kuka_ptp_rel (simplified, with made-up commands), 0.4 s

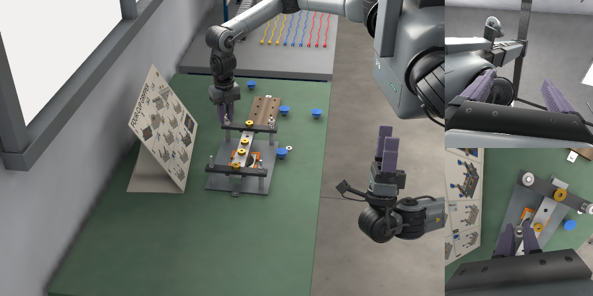R joints 81 53 -98 89 -75 -5 19, 496 -356 160, 0 0 -100, -96 -28 0, 20. L joints -42 8 16 133 6 95 24, 176 293 479, -10 -30 95, 20 93 32, 94. Torso joints 567. Base. Camera 585 1337 1191, -4 -83 -56, -100 7 -4

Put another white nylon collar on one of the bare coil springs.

R: PTP_REL {A1 7.75, A2 -16.92, A3 -10.29, A4 -7.73, A5 3.59, A6 7.28, A7 -4.93}
R: GRIP(0.0)
L: PTP_REL {A1 -0.02, A2 -0.06, A3 0.07, A4 0.14, A5 -0.08, A6 -0.11, A7 0.01}
SET_torso({t1 -0.8})
